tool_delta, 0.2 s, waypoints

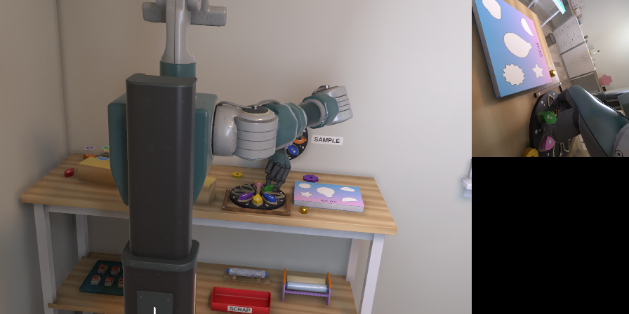R 147 609 1412, -31 94 -14, 42 0 -91, 13, tips 14 28 124, 15 67 126, 6 44 65, -10 42 58, -22 42 53. Base. Camera 639, 2 34 94, 100 -5 0

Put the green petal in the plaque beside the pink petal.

R500500500500500500501t500499500i500502500m500500500r500500500l500500500 B500500500
